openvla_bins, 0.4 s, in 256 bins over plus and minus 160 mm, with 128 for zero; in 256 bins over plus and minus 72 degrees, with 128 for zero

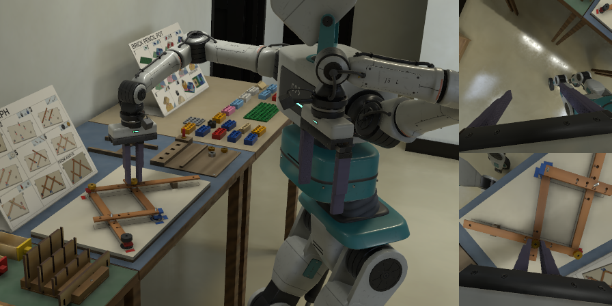R -276 71 2072, -4 92 39, -89 15 -43, 22. L 180 78 1431, -4 92 39, -35 -38 86, 128. Base. Camera 942, 4 -92 -39

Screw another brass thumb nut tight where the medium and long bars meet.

128 128 129 125 208 161 0 128 128 128 128 128 128 255 128 128 128
